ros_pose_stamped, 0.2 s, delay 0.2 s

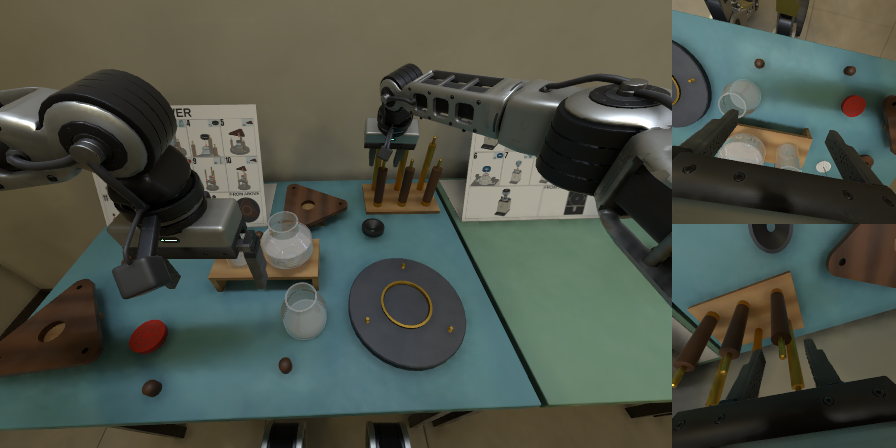R 674 -121 151, 37 -3 -93, 7 100 0, 50. L 301 160 204, 0 0 -100, 0 100 0, 110. Base. Head 0 46. Camera 120 0 495, 69 0 -72, 0 -100 0
right_pose: {position: {x: 0.6738, y: -0.1206, z: 0.1509}, orientation: {x: 0.033, y: 0.981, z: -0.006, w: 0.190}}
right_gripper: {position: 0.0497}
left_pose: {position: {x: 0.3012, y: 0.1604, z: 0.2042}, orientation: {x: -0.001, y: 1.000, z: 0.000, w: 0.000}}
left_gripper: {position: 0.1100}
base: {forward: 0.0000, left: 0.0000, turn_left: 0.000}
head: {pan: 0.000, tilt: 0.803}

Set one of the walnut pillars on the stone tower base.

right_pose: {position: {x: 0.6737, y: -0.1208, z: 0.1077}, orientation: {x: 0.034, y: 0.981, z: -0.007, w: 0.191}}
head: {pan: 0.000, tilt: 0.804}
